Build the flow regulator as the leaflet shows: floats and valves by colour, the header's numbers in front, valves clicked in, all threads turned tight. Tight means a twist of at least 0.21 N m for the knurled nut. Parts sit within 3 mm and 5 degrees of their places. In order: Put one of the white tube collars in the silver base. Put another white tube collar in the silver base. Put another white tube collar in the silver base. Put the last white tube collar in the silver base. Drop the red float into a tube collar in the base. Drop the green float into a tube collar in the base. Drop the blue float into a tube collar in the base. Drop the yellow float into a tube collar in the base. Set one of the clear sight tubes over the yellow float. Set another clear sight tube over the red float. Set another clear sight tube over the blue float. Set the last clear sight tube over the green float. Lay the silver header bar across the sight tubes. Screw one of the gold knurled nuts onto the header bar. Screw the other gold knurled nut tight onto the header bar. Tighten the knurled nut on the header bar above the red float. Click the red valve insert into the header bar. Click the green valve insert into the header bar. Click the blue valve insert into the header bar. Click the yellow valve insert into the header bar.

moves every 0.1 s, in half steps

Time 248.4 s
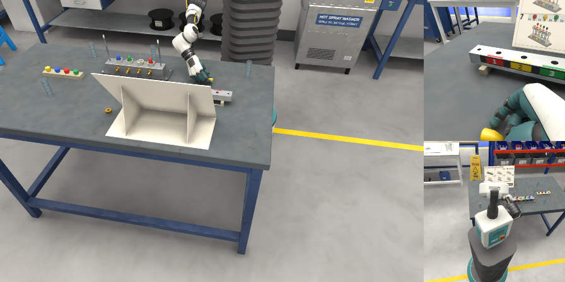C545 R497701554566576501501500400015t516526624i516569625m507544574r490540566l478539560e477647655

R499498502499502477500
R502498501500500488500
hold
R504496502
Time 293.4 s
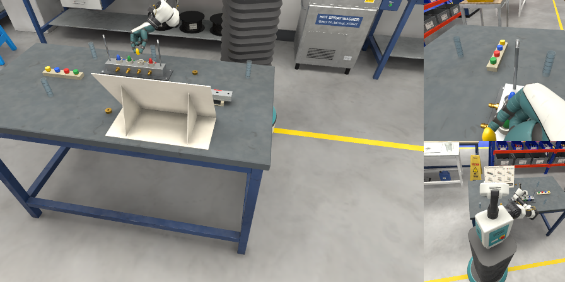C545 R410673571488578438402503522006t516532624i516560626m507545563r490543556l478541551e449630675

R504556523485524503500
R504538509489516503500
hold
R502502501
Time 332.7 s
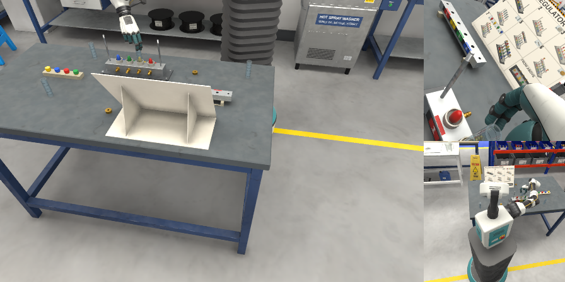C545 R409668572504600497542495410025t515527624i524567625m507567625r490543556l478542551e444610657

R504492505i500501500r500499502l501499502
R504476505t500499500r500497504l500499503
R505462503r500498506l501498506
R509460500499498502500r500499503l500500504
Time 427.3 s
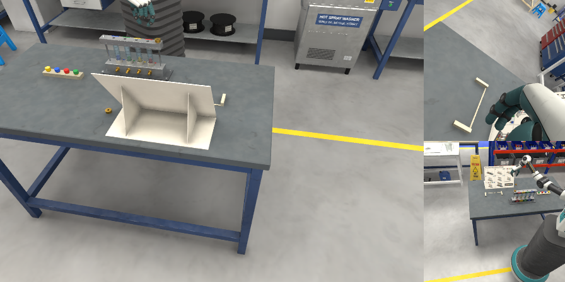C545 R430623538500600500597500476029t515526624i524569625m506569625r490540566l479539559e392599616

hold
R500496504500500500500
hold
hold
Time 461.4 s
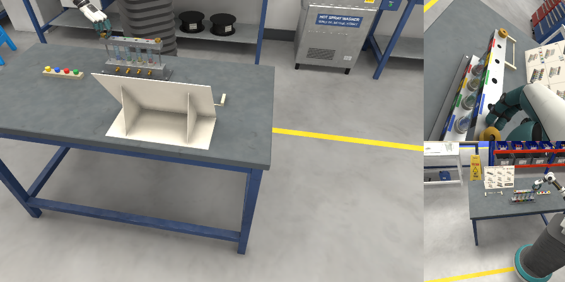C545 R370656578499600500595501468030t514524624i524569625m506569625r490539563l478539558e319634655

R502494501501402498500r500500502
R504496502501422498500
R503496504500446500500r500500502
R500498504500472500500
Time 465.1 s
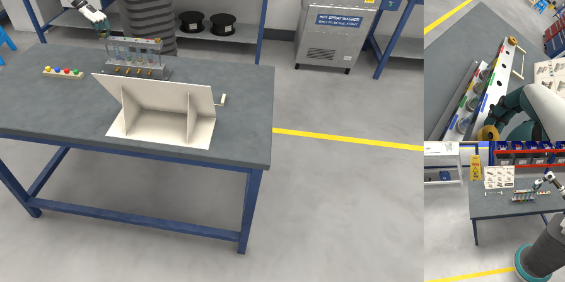C545 R370656578500600500597500474017t512530624i524562625m508561625r490543556l478542551e320633652

R500496504500546500500
R502496505500546500500
R502496505500532500500
hold
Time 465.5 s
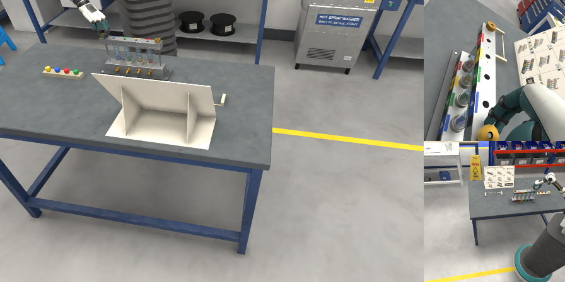C545 R369656578500600500586500449017t513530624i524563625m508561625r490543556l478542551e316634657

hold
hold
R503496506500514500500t514530487
R505496507500524500500
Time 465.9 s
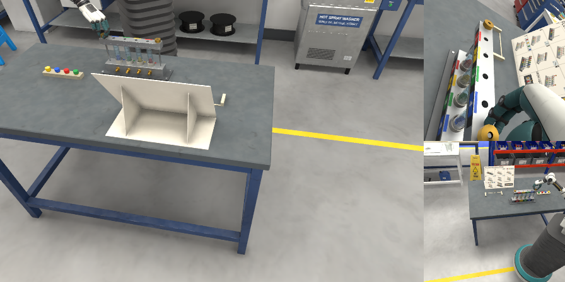C545 R369656578500600500584500446017t513530624i524563625m508561625r490543556l478542551e316635657

R505496507500532500500
R505496507500530500500
R505496507500522500500
hold
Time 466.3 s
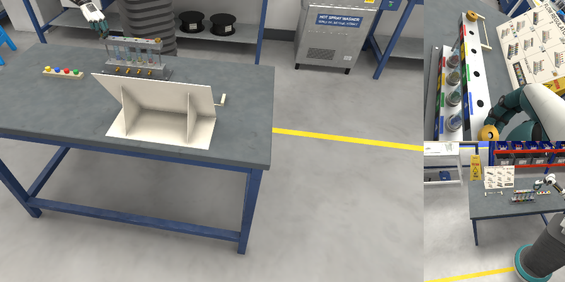C545 R369656578500600499573500432017t512530624i524562625m508561625r490543556l478542551e316637659

hold
Rt516531487
hold
R505496507500510500500
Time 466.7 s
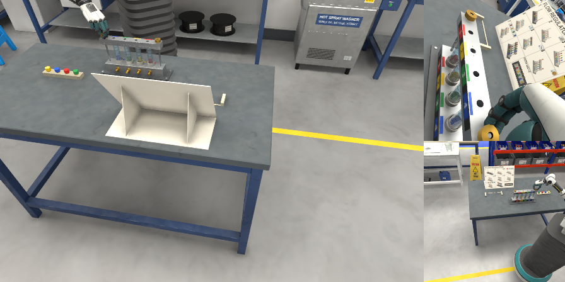C545 R369656578500600499573500431017t513530624i524562625m508561625r490543556l478542551e317637659

R506496506500526500500
R508498507501540498500
R508496507501546498500
R508496507501540498500t517531486m497483491
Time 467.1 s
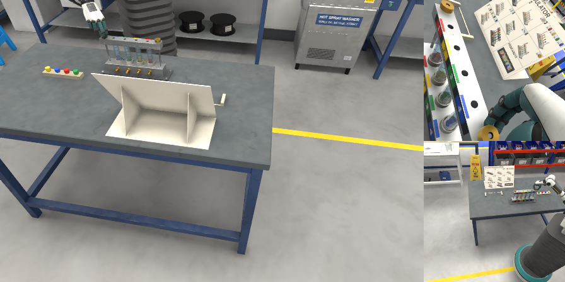C545 R369656578500600500557500418017t512530624i524562625m508561625r490543556l478542551e320641661

R506496506500524500500
hold
R509496505t519531486i497483494m501490496
Ri497482493m502493497
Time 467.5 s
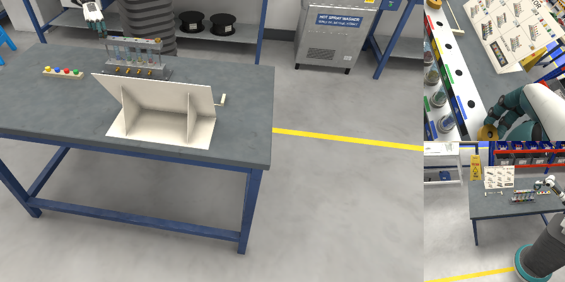C545 R369656578500600500548500412014t512530623i525563625m504557623r490543556l478542551e323643662

R511496506500504500500
R511496506501514498500i496481493m501491496
R513496505501526498500
R513496505501536498500
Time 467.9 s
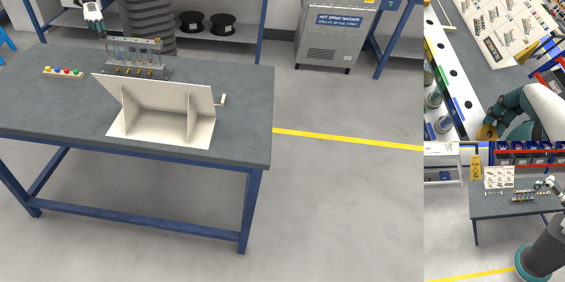C545 R369656578500600500541500409015t512531623i526563625m506557624r490543556l478542551e325645662

R513496505500536500500i495481492m499490495
R511496504500526500500
hold
R511496504501504498500
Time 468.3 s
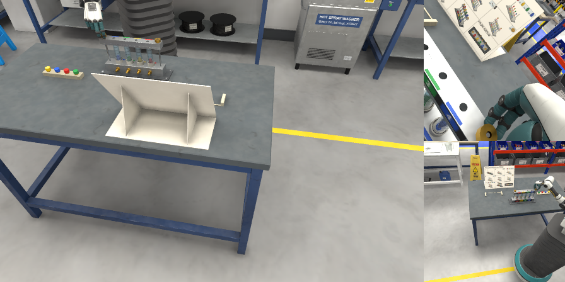C545 R368656578499600500525500403013t511531623i524563625m504555623r490543556l478542551e331648663

Rt520530486m501494497
R515496506
hold
Rt510516495i498490497m500497499
Rt500499500i500499500m499499500
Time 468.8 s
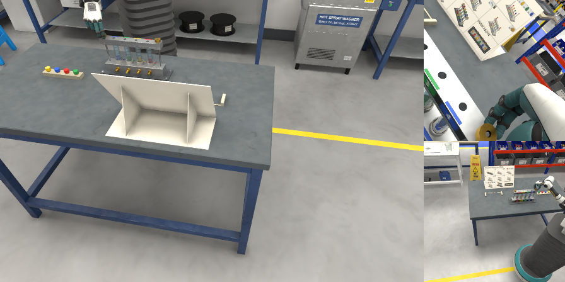C545 R368656578499600500525500403013t510531623i524564625m505556623r490543556l478542551e332648663

Rt500498500i500502500m499502500
Rt501496500i500504500m499503500
Rt504494500i500507500m500509500r500499502l500499501
Rt507496501m501511501r500497503l501497503
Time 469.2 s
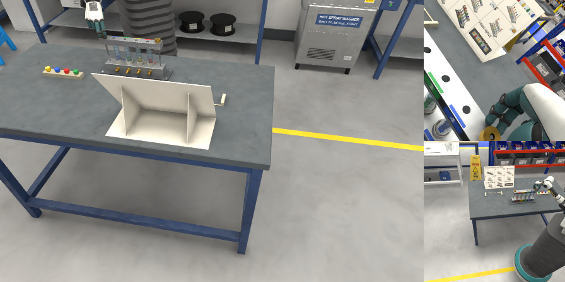C545 R370656578500600500525500403024t510526623i524568625m504562624r490543556l478542551e332648663

Rt506497501i500501500m502510501r500498506l500499504
Rt503500501i500499500m502506501r500499504l500499503
R499498502500486500500m501501501l500501504
R501498503500460500500r500500502l501499504
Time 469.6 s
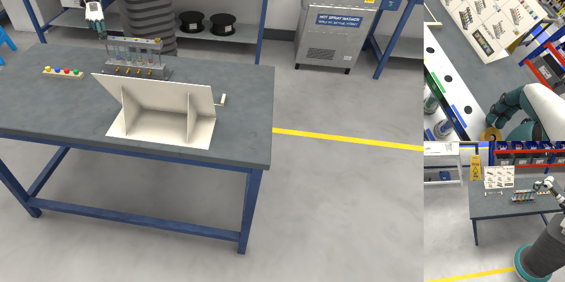C545 R370656578500600500531500405031t515524624i524569625m506571625r490540562l478540556e331648663

R501496503500440500500m500498500r500500502l501499504
R500496504500434500500r500500502
R500496504500434500500r500500502
R503496504500436500500r500500502
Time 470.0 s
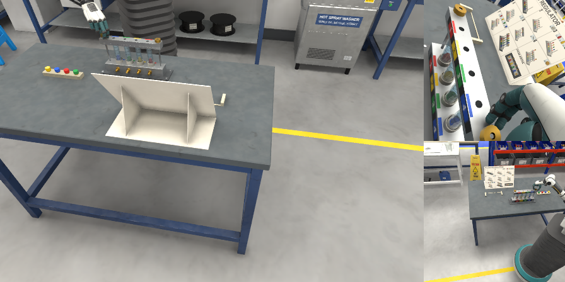C545 R370656579499600500564500423030t515524624i524569625m506569625r490540564l479539559e319640660

R502496501501442498500r500500502
R498496499501448498500
R498496499499462497500
R498496499498480499500
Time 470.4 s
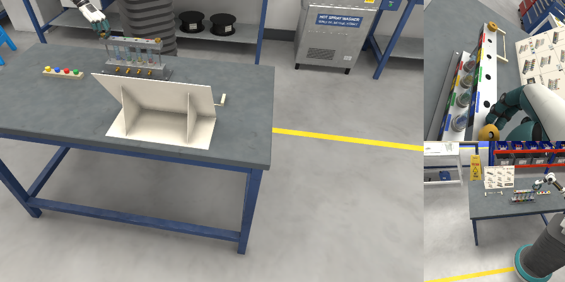C545 R369656578500600500587500451030t515524624i524569625m506569625r490540566l479539559e316634656

hold
hold
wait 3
R504498502
hold
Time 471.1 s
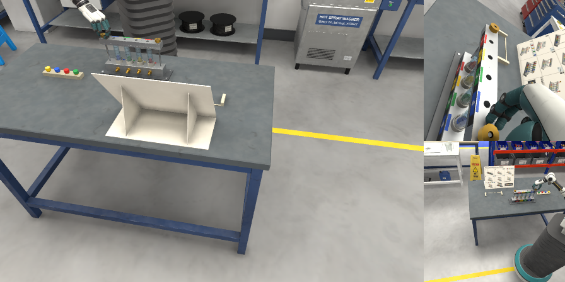C545 R369656578500600500588500452030t515524624i524569625m506569625r490540566l479539559e316634656

hold
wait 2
R504496502t500504500i500495500m500495500
hold
Rt500504500i500495500m500495500
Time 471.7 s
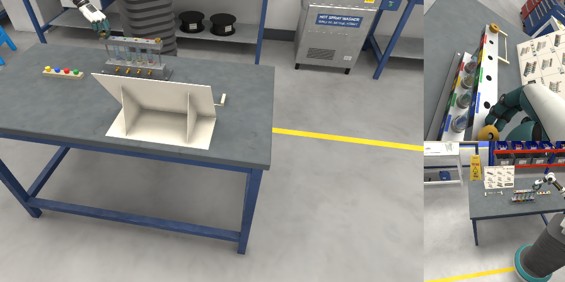C545 R370656578500600500588500452025t515526624i524566625m506566625r490540566l479539559e317634656

Rt500499500i500495500m500495500
Ri500499500m500495500
Rm500495500
R501498503t500506499i499496499m500498499
Rt501519495i499490497m500494496r500500498l500501498
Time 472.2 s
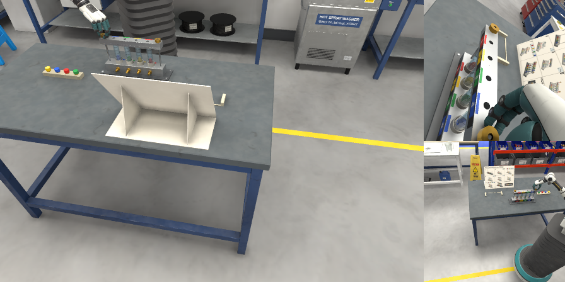C545 R370656578500600500588500452022t515525624i524564626m506561626r490540566l479539559e317634656

R500498504500502500500t502521494i499489497m500493496r500500497l501500497
R501496503500516500500t502522493i498488496m500491496l501500497
R501496503500534500500t502523493i498487496m499490496r500500497l501500497
R501496503500556500500r500500497
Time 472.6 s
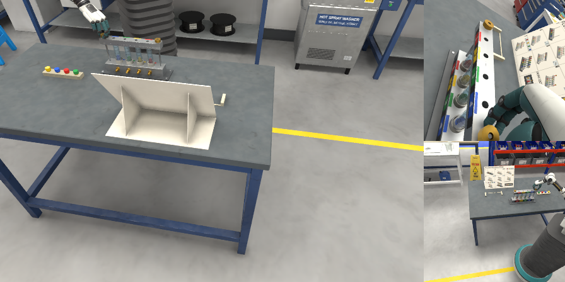C545 R370656578500600500582500443018t514528624i524563625m506560625r490540563l479539556e316635657

R501496503500564500500l500500498
R503496504500548500500t506524491i497487495m500490495r500500497l500500498
Rt508523493i497488496l500500498
Rt511526491i497487495m500488494r500501497l500501498
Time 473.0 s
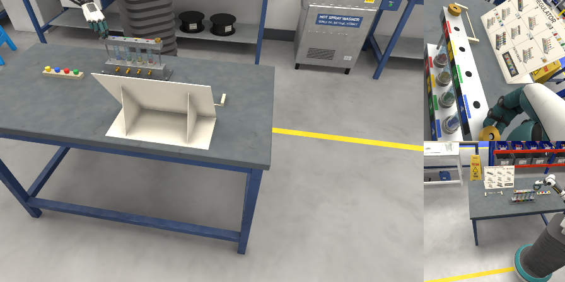C545 R370656578501600500561500421017t509529623i525561625m506561625r490540560l479539554e319640661

Rt512529489i497486495m499486494l500501498
Rt513530488i497485494m499486493
R503496504499510502500r499501499l500501499
R505496503499526502500t513530488
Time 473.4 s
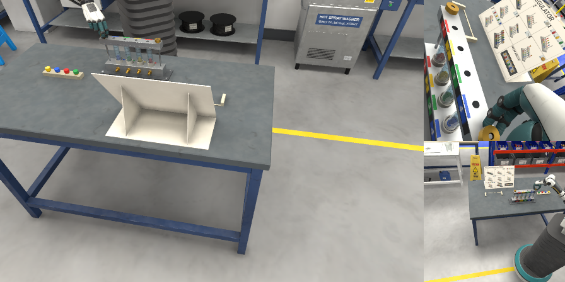C545 R370656578500600500558500419016t510530623i525561625m505560625r490541557l478541551e319640661

R507496504500540500500
R507496504500546500500t515530488r500501499l500501499
R507496504500540500500
Rt518530488i495485494m500485493r500502499
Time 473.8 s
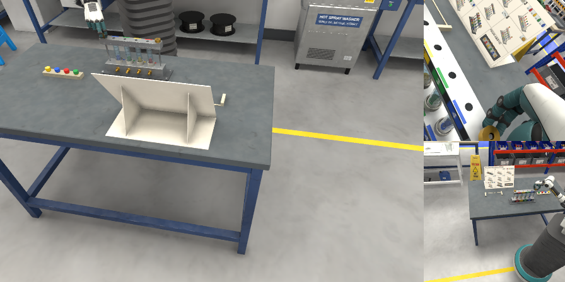C545 R370656578500600500537500407014t507531623i526560625m505560624r490542556l478542551e328646663

hold
R507496504500502500500t521530488m500487494
hold
R506496506500504500500t522531487
R508496507500510500500
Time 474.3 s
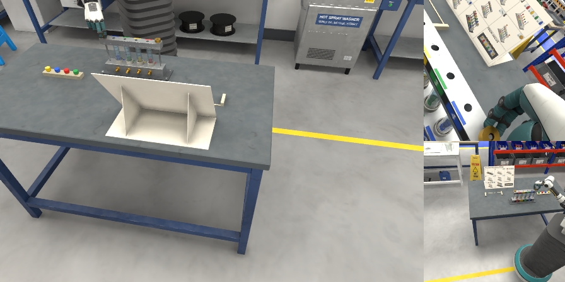C545 R370656578500600500534500406015t507530623i524561625m505559624r490543556l478542550e329647663

R509496505501516498500t523531486i497483493
R509496505501520498500
R509496505500522500500
R511496506500516500500
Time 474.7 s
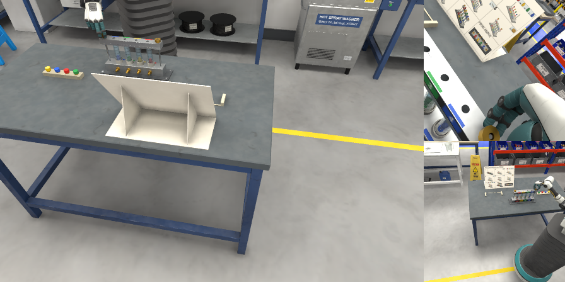C545 R369656578500600500523500403014t506531623i525561625m505559624r490543556l478542550e333648664

hold
Rt524530487i496482492
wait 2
Rt514515496i497491497m500494497
Rt499500500i499500500m500499500
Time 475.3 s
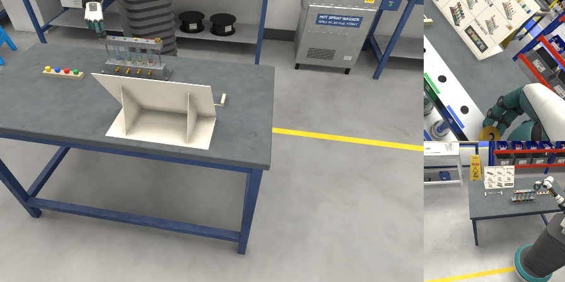C545 R369656578500600500521500402013t505531623i525560625m505559624r490543556l478542550e334649664

Rt500498500i500503500m500502500
Rt502496500i500505500m500504500
Rt506492501i500509500m500508500r500499502l500499501
Rt510493502m501509500r500496504l501498505
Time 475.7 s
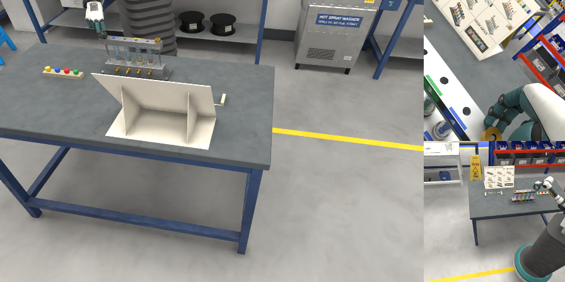C545 R370656578500600500520500402022t504527622i525564625m504564625r490543556l478542550e335649664

Rt510495501i499505500m502508500r500499505l500499504
Rt506499501m502503500r500499503l501499506
R500486500t503501500m501499500r500501504
R499464502500498500500l501499504
